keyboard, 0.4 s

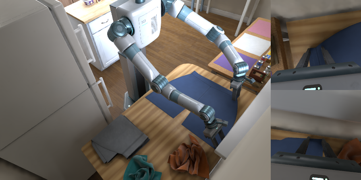R 394 1083 413, 39 82 -42, -72 0 -69, 54. L 606 1085 773, 14 98 -15, -72 0 -69, 49. Base. Camera 1882, -9 76 64, 99 12 0

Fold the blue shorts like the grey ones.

R> d5 w3 x19 L> a4 s4 x14
